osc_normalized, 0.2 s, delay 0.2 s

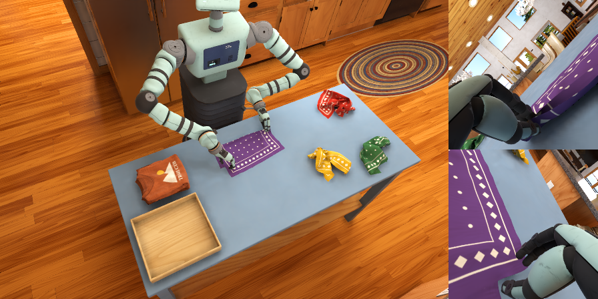R 520 -160 877, 1 1 -100, 78 63 2, 32, tips 13 17 105, 18 62 105, 3 62 105. L 406 127 865, 59 1 -81, -81 0 -59, 0, tips 13 -28 105, 18 -40 105, 7 -41 106. Base. Camera 1184 -519 2098, -50 26 -82, 42 91 3

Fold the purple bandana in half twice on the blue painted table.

[-0.028, -0.003, 0.011, 0.000, 0.002, -0.161, 0.19, 0.000, 0.000, 0.000, 0.000, 0.000, 0.000, 0.000, 0.000, 0.000, 0.000, 0.000, 0.000, 0.000, 0.000, 0.000, 1.00, 0.000, 0.000, 0.000, 0.000, 0.000, 0.000, 0.000, 0.000, 0.000, 0.000, 0.000, 0.000]
